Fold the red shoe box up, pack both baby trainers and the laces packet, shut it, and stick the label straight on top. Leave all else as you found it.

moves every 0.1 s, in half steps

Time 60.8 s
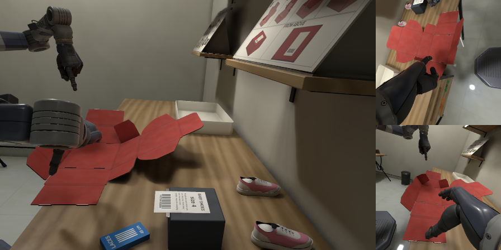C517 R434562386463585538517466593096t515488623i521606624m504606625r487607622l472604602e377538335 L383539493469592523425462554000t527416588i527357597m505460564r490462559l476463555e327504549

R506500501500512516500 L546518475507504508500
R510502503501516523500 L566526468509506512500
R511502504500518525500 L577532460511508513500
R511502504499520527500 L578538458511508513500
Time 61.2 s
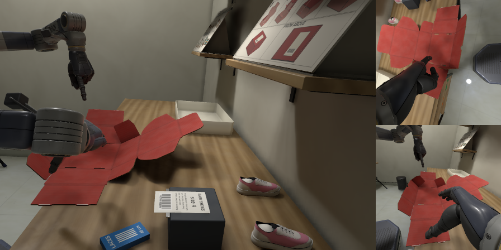C517 R436563387454578542532470590096t515488623i521606624m504606625r487607622l472604602e378538336 L396544487462588530432452555000t527416588i527357597m505460564r490462558l476463555e343503538

R511502506500522530500 L567546457509506512500e574506424
R511502506501522528500 L555556457509502509500e560510428
R511500506501522528500 L543568460508498507500
R508500507501520528500 L531578460504494505500
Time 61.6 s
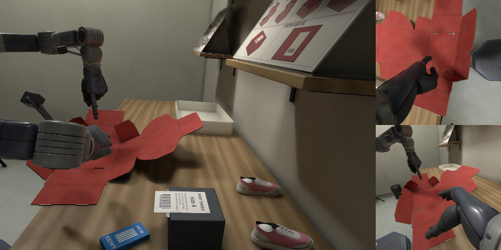C517 R439563388446567551552479583096t515488623i521606624m504606625r487607622l472604602e378539337 L409557477455582537437442552000t527416588i527357597m505460564r490462559l476463555e357506522

R510500508501520528500 L523582462503492504500
R511502506498522529500 L520582463504492502500
R509502505498522529500e500498500 L515572469504492502500e520530456
R509502505501522528500e498500499 L510558478502494501500e516522468
